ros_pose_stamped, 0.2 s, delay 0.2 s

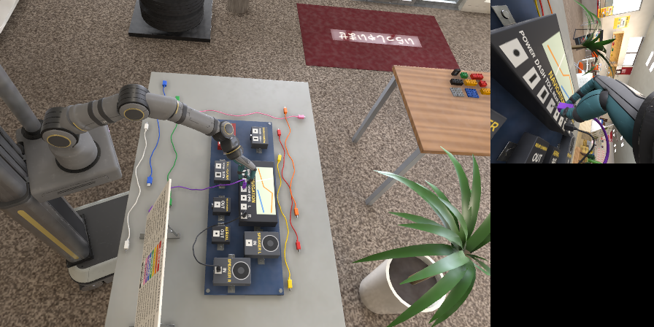R 582 -297 100, -30 -54 -79, 84 -55 6, 3, tips 13 27 105, 14 47 106, 5 38 53. Base. Camera 243 -770 1184, 29 43 -85, 91 -40 11
pose: {position: {x: 0.5822, y: -0.2966, z: 0.0995}, orientation: {x: 0.836, y: 0.443, z: -0.272, w: 0.177}}
gripper: {position: 0.0027}
thumb: {thumb_x: 0.0134, thumb_y: 0.0273, thumb_z: 0.1053}
index: {index_x: 0.0137, index_y: 0.0472, index_z: 0.1060}
middle: {middle_x: 0.0052, middle_y: 0.0380, middle_z: 0.0530}
base: {forward: 0.0000, left: 0.0000, turn_left: 0.000}

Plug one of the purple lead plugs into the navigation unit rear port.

pose: {position: {x: 0.5823, y: -0.2963, z: 0.0933}, orientation: {x: 0.836, y: 0.443, z: -0.270, w: 0.177}}
gripper: {position: 0.0000}
thumb: {thumb_x: 0.0177, thumb_y: 0.0583, thumb_z: 0.0913}
index: {index_x: 0.0189, index_y: 0.0192, index_z: 0.0910}
middle: {middle_x: 0.0052, middle_y: 0.0380, middle_z: 0.0529}
base: {forward: -0.0002, left: -0.0001, turn_left: 0.001}
